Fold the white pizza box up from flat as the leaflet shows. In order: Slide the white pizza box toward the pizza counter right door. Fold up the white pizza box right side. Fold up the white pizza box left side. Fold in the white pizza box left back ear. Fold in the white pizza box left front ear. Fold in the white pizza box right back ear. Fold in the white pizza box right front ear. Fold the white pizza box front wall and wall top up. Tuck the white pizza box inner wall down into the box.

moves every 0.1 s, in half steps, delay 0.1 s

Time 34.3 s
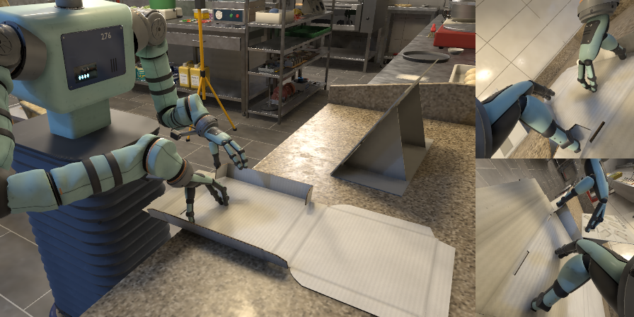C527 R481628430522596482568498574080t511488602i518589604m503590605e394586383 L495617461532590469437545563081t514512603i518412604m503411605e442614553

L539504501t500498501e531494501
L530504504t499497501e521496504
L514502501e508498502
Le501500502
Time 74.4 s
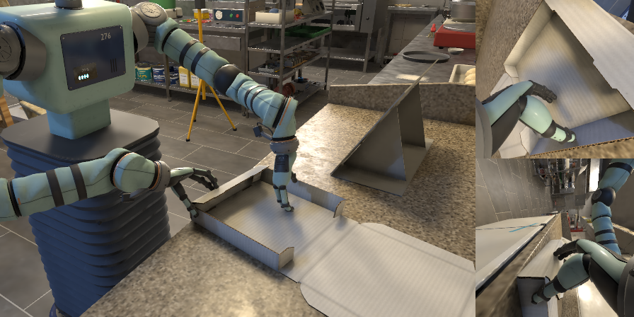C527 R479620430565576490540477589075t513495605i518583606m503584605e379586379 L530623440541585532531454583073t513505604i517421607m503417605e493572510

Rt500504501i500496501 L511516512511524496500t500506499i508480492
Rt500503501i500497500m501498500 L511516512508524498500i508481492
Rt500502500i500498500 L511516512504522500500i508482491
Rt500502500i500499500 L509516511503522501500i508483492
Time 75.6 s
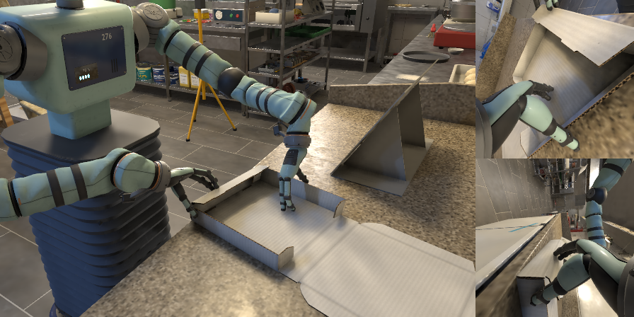C527 R479620430565576490540477589078t513493604i518583605m503584604e378586379 L534626444533594504548480585081t513511603i523403601m502411605e494578522

L485512511500464500500i502501500m502499500
Rt499502501 L483510507502462499500i501502501
L482510505504462500500i498503501
L484510504504462500500t503498501i497504502m502500501
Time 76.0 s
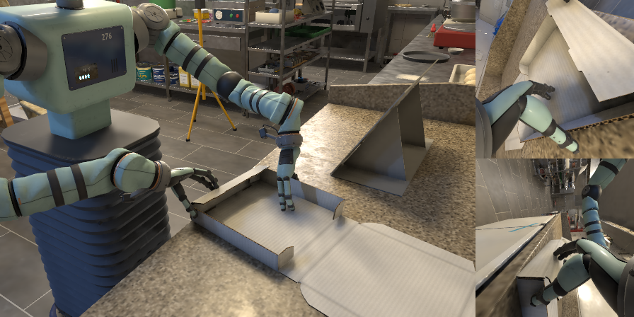C527 R479620430565576490540477589078t513492604i518583605m503584604e379586379 L531626445530595511523482596081t510512602i524405602m503410605e493582527

L485510502504462500500i496504502
L488512502504466500500t504497501i497504502
L492512502i497505502
Lt508496502i496505502m500501501
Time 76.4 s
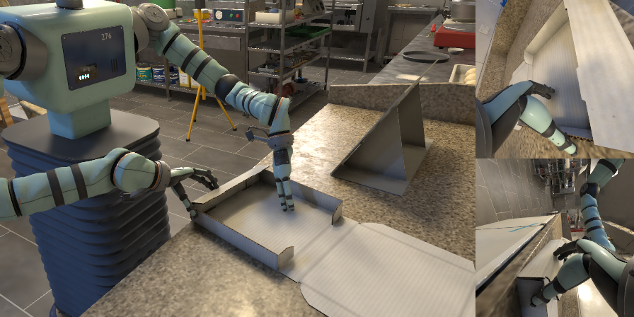C527 R479620430564576490540477589078t513492604i518583605m503584604e379586379 L528626446527595516503482598081t507513602i521407603m504409605e492584528

Lt510496503i496505502m500502501
Lt511495503i496506502
R503502498501502506500 Lt512493503
R510502494506504519500 L499514503504496500500t513490504m500503501
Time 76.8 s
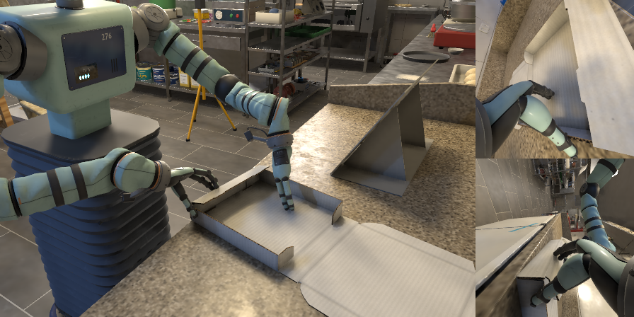C527 R479620430563577490541477588078t513492604i518583605m503584604e379586379 L528626446527595517503482598081t508515601i516411604m504409605e492584528

R514502492510504529500 L499516503t513490504
R516502491510504529500 Lt514490504i500502501
R517504490508504530500 Lt514491503i501502501m500504501
R519506489505506534500 Lt515490503
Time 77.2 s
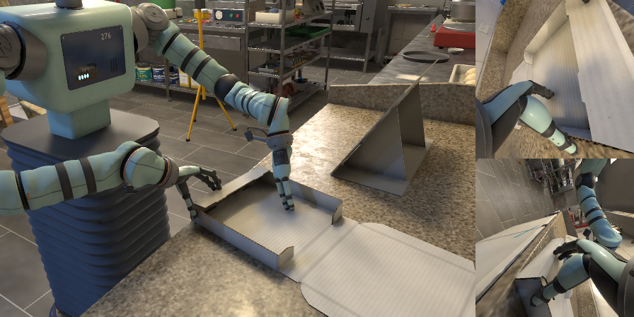C527 R480620429547588496547479585079t513492604i521585605m503584604e387579376 L528626446527595517503482598081t508513602i516412604m504408605e492584528

R521510488502508536500 L498516501t517489503m500505501
R519514489499510535500 Lt517490503i502502500m500506501
R515518489496512534500 Lt517490503
R511524487493512532500 Lt518490503
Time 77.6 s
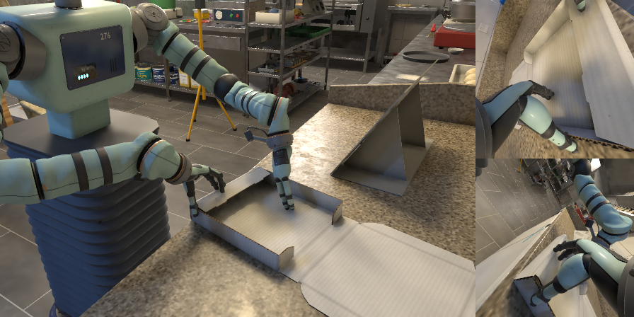C527 R481619428525597499555487583080t513493604i524590603m503583605e396574375 L528626446527595517503482598081t509511603i516410604m504412605e492584527

R507528487491512528500 Lt518489503i503503502m500502501
R501532486487510526500i495493503m500502501 Lt519488503
R498534485485508522500i494490504m501501501 Lt520488503m500501501
Ri493486505 Lt521488503i503504501
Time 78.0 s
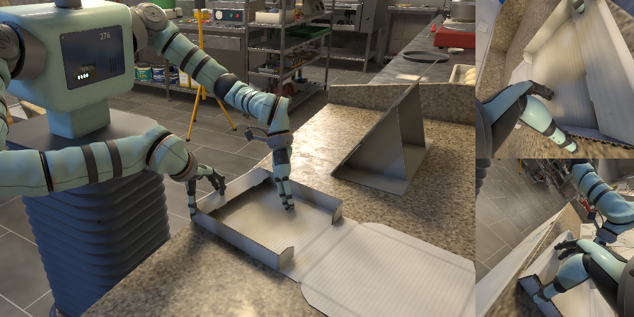C527 R480619427512599498559495581080t512495605i525598600m503587605e399571375 L528626446527595517503481598081t510511603i517410604m504412606e492583527

Ri491480507 Lt521488503i503504501
Ri490477507m501497501 Lt521487503m499500500
R505502497500500500500i490474507m501496501 L503502498500500500500t522486503i502505501
Ri489471507 Lt522485503i502507502m499499500
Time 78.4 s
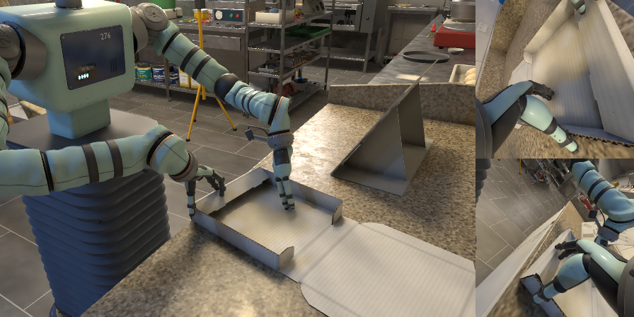C527 R480619427513599501558492581080t512495605i522591604m503585606e398571375 L529625446526595517505481598081t515510604i519412604m503412606e492583527

Ri491476504 Li500503501
Ri492480502m501499500 Lt512490501i499500501
Rt501503501m501500500 Lt509492500i498500500m500499499
R501512493i493481501 Lt508494500i499499499
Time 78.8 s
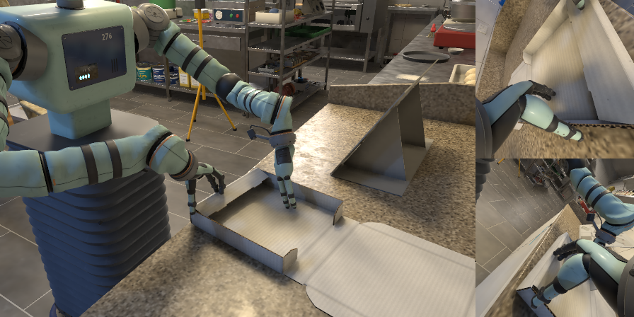C527 R480618427514599501558492581079t511491604i517583606m503583606e398571374 L529625446527595517505481598080t523504605i519413605m503411606e493583527

Rt502505501m501501499 Lt506496500i499498499
R500512488501502502500t502506501 L496506498t502498500
R504510482510500494500t503507501i496485501 L496510498t501499500i500495498
R507510480514500488500t502507502m500501500 L496512498t499499500i500494498
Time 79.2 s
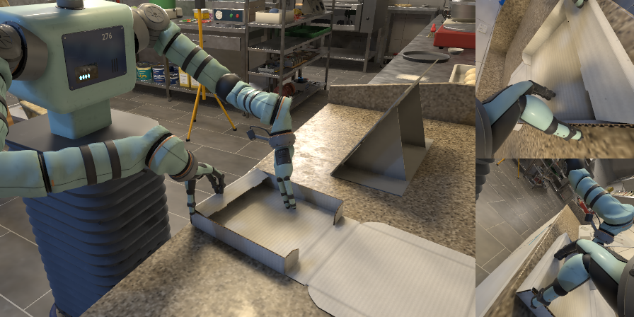C527 R481618426516599505557486581076t514492604i513578606m504584605e396572374 L529626446527595517504481598079t522505605i517415606m503411605e492583527

R508512482510502490500t501507502i499491501 Lt499500500
R508512486501504493500t499507501i505503500m500498500 Li501492497
R507512489491506496500t498512502i506503500m500495501 Lt499500500i502491497
R506510494487506501500t499522501i505495500m500492500 Lt498500500i503491497
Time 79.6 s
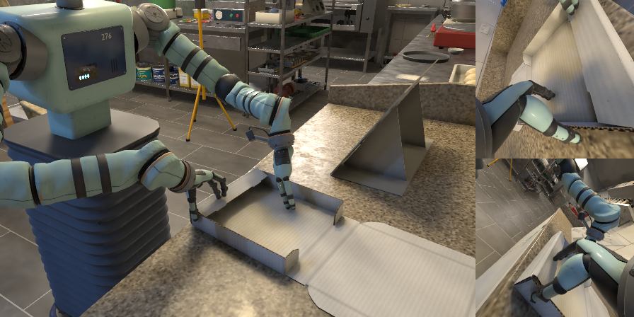C527 R482620423523597507559481579069t515497605i515576607m504582605e393574375 L529626446527595516504482598081t518507604i516413605m503411605e492584528

R503510498483502507500t500534498i502484500m500489500 Lt497499500i503492497
R501512502482498513500 Lt497499500
R500512504482498517500t499525497i501488499m500494500 L501508502t498499500i503496498
R499514510486496520500t498515498i502496499m500499500 Lt498498500i503498499m501498500
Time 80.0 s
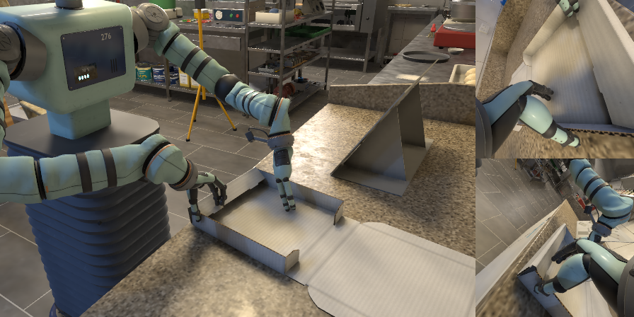C527 R482621421515599495561495579049t516508606i515569607m504571605e398571375 L529626445527595516503482598081t515509603i517407603m502412605e492584528

R497514511488492519500t497508499i502501499m500503500 Li503500500m502498501
R496512509490492515500t497503500i502503500m500505500 Lm502497501
R496508509496494509500t498500500i503505500 Li502500501
Rt499499500i503506500m500503500 Li501501500m501496500
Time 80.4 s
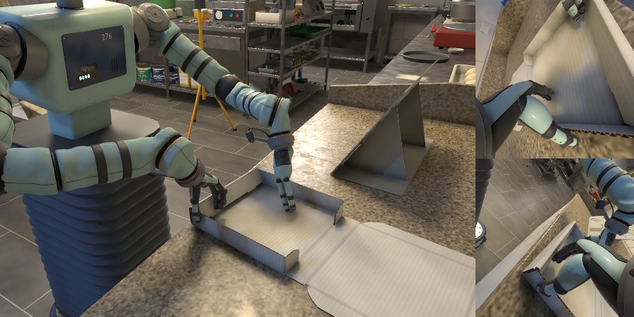C527 R482623422506599489558506581053t514507605i515569606m504575605e403569375 L529626445527595515503483598081t513507603i519407603m503412605e492584528

Rt499498500i503507500m500503500 Li501502501
Rt499502500i502503500m500498500 Lm501495500
Rt499502500i502503500 Li500504502
Rt500501500i502504500
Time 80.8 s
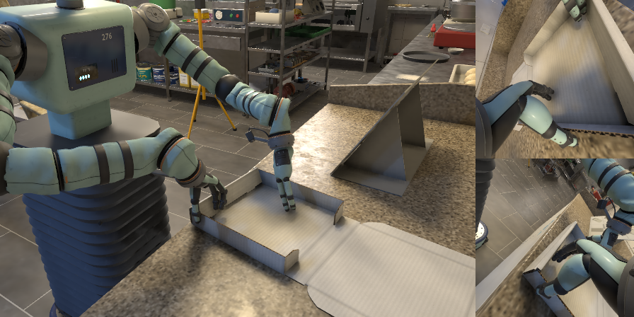C527 R482623422505599489558506581054t513505605i516570606m504575605e403569376 L529626445527595515503483599081t513507603i519408603m503412605e492584528

Li500504502m501494500
Li500504502
Li500505502
Rt500500499m500501500 Li499505502m501493499
hold
Lm501492499
Rt500502500i502503500m500499500
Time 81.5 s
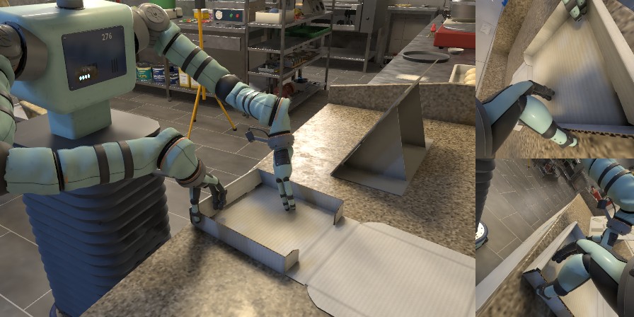C527 R482623422505599489558506581055t513505604i516570606m504575605e403569376 L529626445527595515503483599081t513507603i518410604m503412606e492584528

Rm500498500 Lm502492498
Li500504501m502491498
Lt501499499
hold
Lt501500500i500504502m499502501
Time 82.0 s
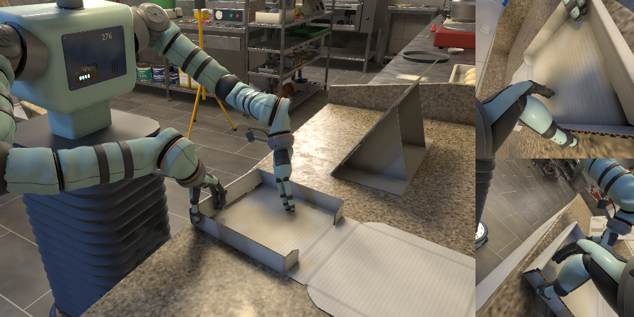C527 R482623422505599489558506581053t513505604i516570606m504573605e403569376 L529626445527595515504483599081t513506603i517411604m505404604e492584528

Lt500503501m499506501
Lt499504501m499506501
Lt499503500m499506501
Li501504502
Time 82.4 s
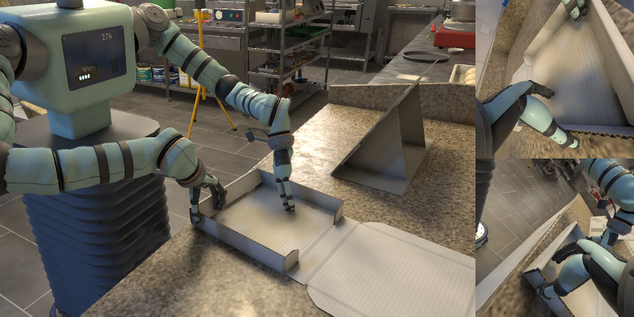C527 R482623422505599489558506581053t513505604i516570606m504573605e403569376 L529626445527595515504483599081t513511603i517411604m504409605e492584528

hold
R495500503503504501500t499500500i501504500m500501500 L502510503t501497501m500503500
R492500502507512501500t500495500i502508500m500505500 L503514505t501496501
R490500503508518502500t500491500i502511500m500509500 L501514506t501494502i502503501
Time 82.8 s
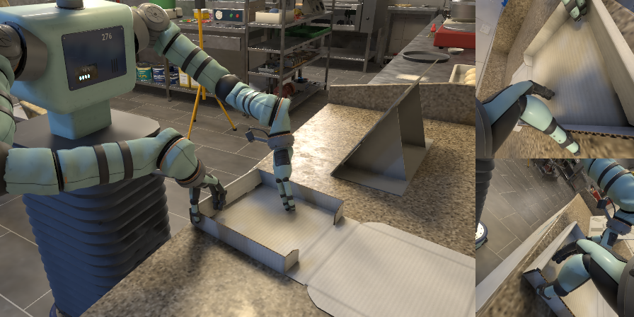C527 R481623422505599491560504580054t513505604i515571606m504573605e401569375 L529626445527595515504483599081t512515601i517412605m503411605e492584528

R490500503507520505500i502511499m500508500 L501514506t502493503m500501501
R490500503507522508500t500495500i502511499 Lt502492503i502503501m500500501
R489500504509526511500t500498500i503509499 Lt502492503
R487500505510528513500i503507499 Lt502493502
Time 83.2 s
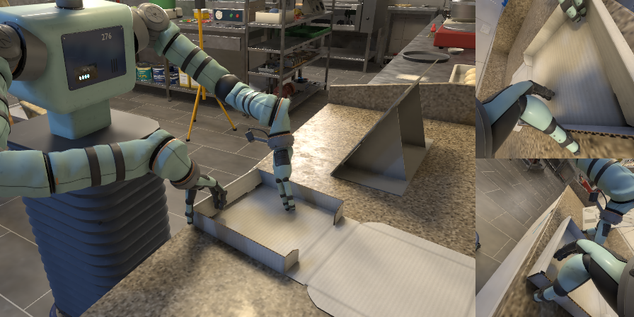C527 R479623422500600496573503568072t513497604i515581605m504582605e399570374 L529626445527595515504483599081t512512603i517412605m503412605e492584528

R488500507510528513500i504504499 Lt502494502m500499501
R489500509511530512500 Li503502501
R490500510512530509500i504501500 Li503501501m500498501
R493500511512528509500i505499500 Lt502495501m500498500
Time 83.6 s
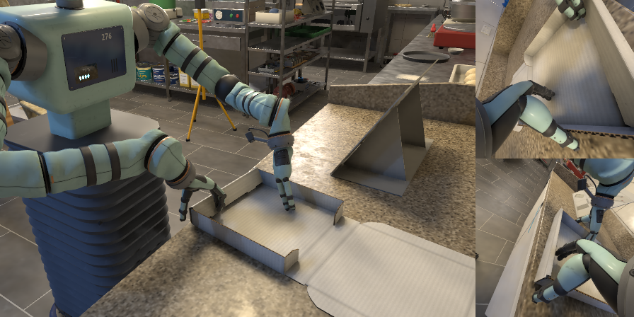C527 R477623423492600505587504549075t513496604i516587604m504582605e397570374 L529626445527595515504484599081t512510603i517412604m503412606e492584528

R494502510515528510500t500501500i504497501m500499500 Lm500498500
R494502510517530509500t500503501i502495502 Lt502496501
R495502512516530507500t500511501i501490502m500496500
R498502513515528506500t501522501i500483503m500492500
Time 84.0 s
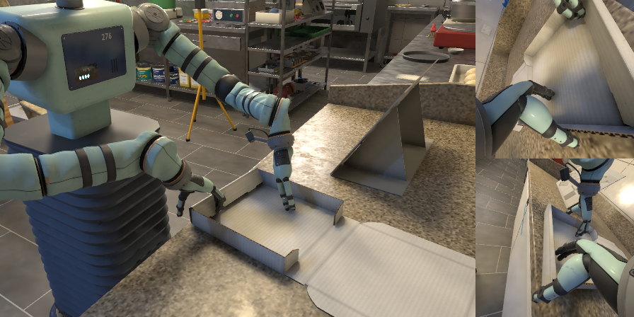C527 R476623425490598518596505528073t513498605i517585605m504581605e395572374 L529626445527595514504484599081t513508604i518411604m504411605e492584528

R500502512516530507500t502533497i500475501m500489499 Lm500497500
R499502510516530507500t502529495i500475500m500489499
R499504510516530505500t501514497i501482500m500495500 Li502501500
R498504508515530503500t500500499i501488499m500499500
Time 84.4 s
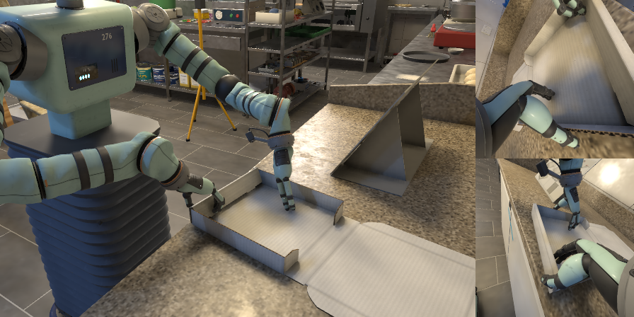C527 R477623427492595531600507505028t515531603i516573606m504569604e393576375 L529626445527595514504484599081t513508604i518411604m504411605e492584528

R498504508517530502500t499489501i501492499m500499500 Lm499497500
R498502508517530502500t498480502i501498499m500501500
R499502507516530500500t498485502i501495500m500497501 Lm499496500
R499504507518530499500t499489501i501496500m500499501
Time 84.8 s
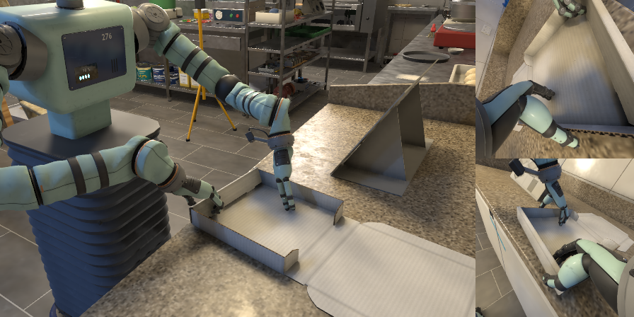C527 R477624429501590543598508482040t513518604i517571606m504569605e389581378 L529626445527595514504484599081t513508604i518412604m504411605e492584528

R501504506518530499500t500498500i501500499m500500501
R501504506517530497500t500507499i500499499m500499499 Lt501497500
R503504505516532496500t501510499i500498500 Li502500500m499495500
R503504505516532496500
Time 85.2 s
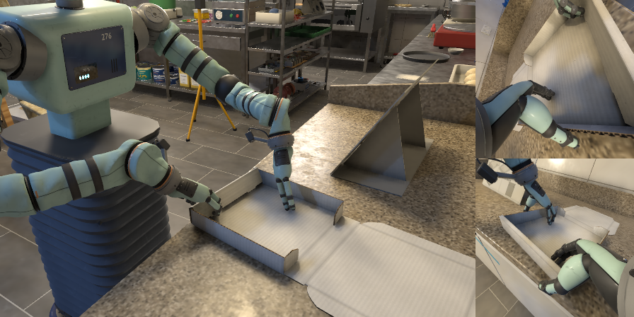C527 R479624429515584553592509461041t513516604i518569605m504570605e384588382 L529626445527595515504484599081t513507604i518412604m504411605e492584528

R501506506518532495500t500495500i500499500m500497500
R498504505517532493500i500497500m499495501
R497504506514530492500t499498501i500499500m499499501
R498508504513522490500t500503500i500495500m499501500 Li503500499m499494500
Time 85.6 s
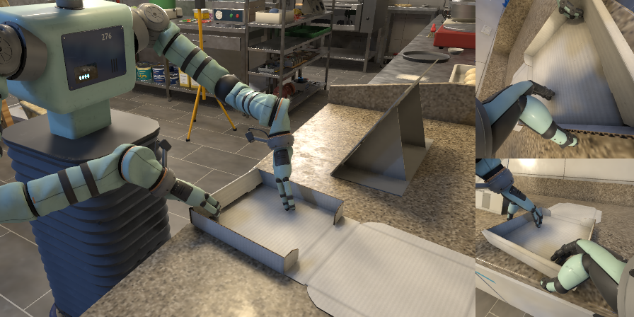C527 R479624430532576557580510441040t513515604i518567605m504569605e378597390 L529626445527595514504484599081t513506603i518412604m503411605e492584528

R497510499510510490500t500504500i500495500m500501500 Li503500499
R498508497505504493500t500504500i500495500 Li503499499
R499504498t500503500i500501500 Li502499499
R501502497t500503500m500499500 Lt502499500i502498499
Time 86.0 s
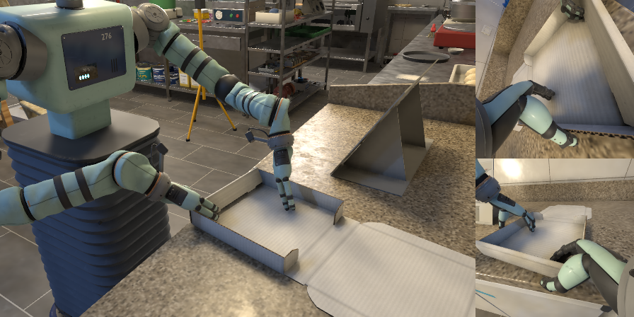C527 R480625430542570558576508435035t513520604i518563605m504571605e374600393 L529626445527595514504484599081t513506603i518412604m503411605e492584528

R502502499t500503500 Li502498498
R502502499t500503500 Li502497498m499494499
Rt500503500 Li502497498
Rt500503500 Li502496498m499493499
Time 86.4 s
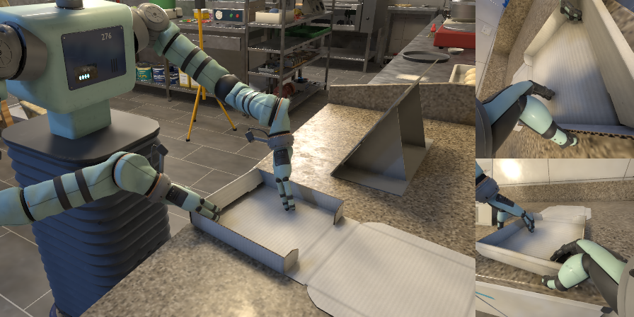C527 R480625429542570558576508435033t513523604i518566605m504571605e375600393 L529626445527595514504484599081t513506603i518411604m503411605e492584528

Li502496498
Rt500502500 Li502496498
Rt500502500 Li502496498m500495500
Li502496498
Rt499502500 Li502496497
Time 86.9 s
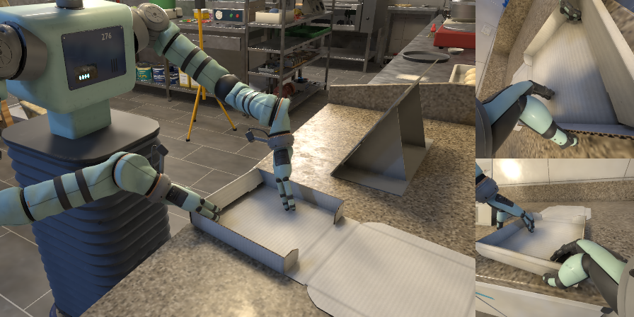C527 R480625429542570558576508435028t513527604i518566605m504571605e375600393 L529626446527595514504484599081t513506603i518410604m503410605e492584528

Rt499502500 L501514502i502496497m500496500
Rt500503500 Li502496497
Rt500500499i499498500m500499500 Li502495497
Rt502516494i499487498m500493499 Li502495497m501496500
Rt504529485i499477494m500488497
Rt505535479i499473491m500485496
Ri499479493m500487497 Li501496497m501497500
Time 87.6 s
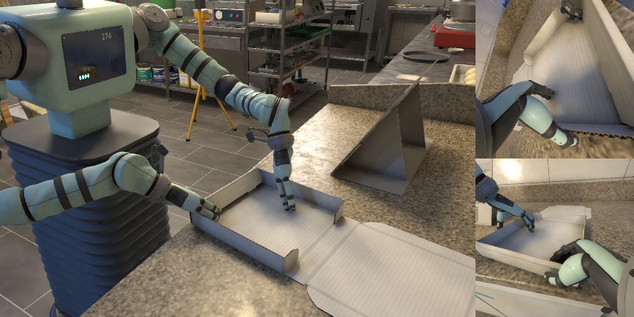C527 R480626430542570558576508435013t513535602i518557604m504564604e374600393 L529626445527595514504484599081t514506603i518409603m503408605e492584528

Rt505526484i499480492m500493499 Li501497498
Rt504524486i499479492m500495499 Lm503499501
R504496502502498499500t504525485i499478491m500494498 Li501498498m503500501
Rt505526484i499477491m500493498 Lm504500501
